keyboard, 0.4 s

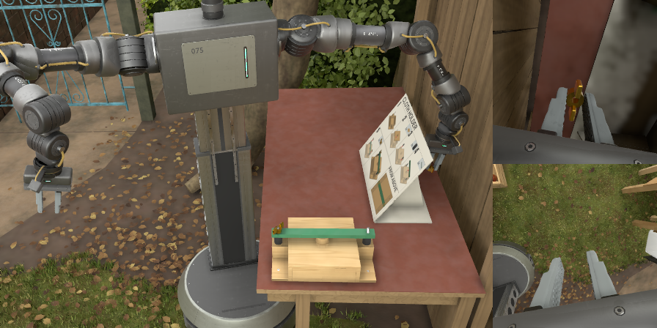R -569 835 975, -26 96 -5, -95 -27 -19, 31. L 613 1093 1420, -18 98 1, -98 -18 4, 21. Base. Camera 1968, -3 59 80, 100 5 0

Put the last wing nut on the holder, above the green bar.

L> d1 r1 s2 x21
